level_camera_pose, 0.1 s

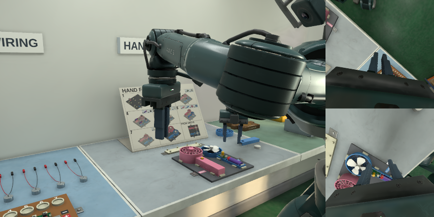R 291 343 1001, -1 100 -1, 98 1 -18, 46. L -1 184 580, -1 100 0, -45 0 -89, 12. Base. Camera 417, 0 21 98, 100 -1 0
R573586500499600499598501482046 L500546395499600500455500411012 B500500500

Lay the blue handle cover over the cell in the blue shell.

R581586510499600500590501457046
